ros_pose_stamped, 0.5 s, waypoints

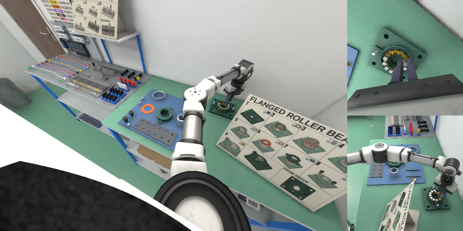R 913 -45 917, 0 0 -100, 70 -72 0, 12. Base. Head 26 50. Camera 239 34 1438, 58 28 -77, 44 -90 0
pose: {position: {x: 0.9132, y: -0.0452, z: 0.9168}, orientation: {x: -0.927, y: -0.376, z: 0.001, w: 0.001}}
gripper: {position: 0.0118}
base: {forward: 0.0000, left: 0.0000, turn_left: 0.000}
head: {pan: 0.451, tilt: 0.871}

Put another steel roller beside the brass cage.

pose: {position: {x: 0.9130, y: -0.0450, z: 0.9098}, orientation: {x: -0.927, y: -0.376, z: 0.001, w: 0.001}}
gripper: {position: 0.0078}
base: {forward: -0.0002, left: 0.0001, turn_left: 0.000}
head: {pan: 0.449, tilt: 0.871}
